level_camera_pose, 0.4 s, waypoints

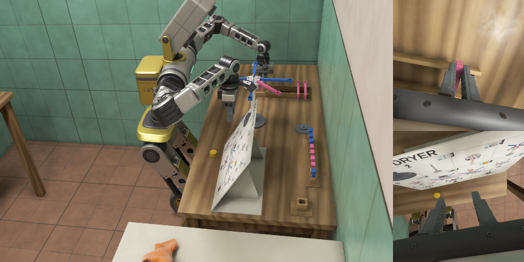R 65 848 1294, 0 100 0, -18 0 -98, 46. L 271 1078 1919, -2 99 -10, -98 0 22, 11. Base. Camera 1165, -5 58 82, 100 8 0
R516712574500600500482500402046 L568770730498599490402500522011 B500500500

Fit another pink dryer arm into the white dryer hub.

L567731726495599491413500549000
